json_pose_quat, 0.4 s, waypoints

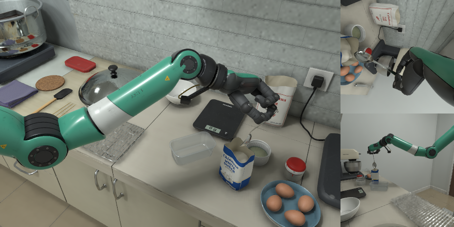R 682 -606 306, -20 -86 -46, 98 -22 -2, 0, tips 24 43 133, 28 67 135, 9 55 88. Camera 79 -635 754, 68 37 -63, 48 -88 1
{"arm": {"position": [0.682, -0.606, 0.306], "rotation": [0.319, 0.664, 0.538, -0.411], "gripper": 0.000, "thumb": [0.024, 0.043, 0.133], "index": [0.028, 0.067, 0.135], "middle": [0.009, 0.055, 0.088]}}

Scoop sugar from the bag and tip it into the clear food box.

{"arm": {"position": [0.683, -0.602, 0.258], "rotation": [0.317, 0.664, 0.540, -0.409], "thumb": [0.026, 0.047, 0.132], "index": [0.028, 0.065, 0.135], "middle": [0.008, 0.055, 0.088]}}
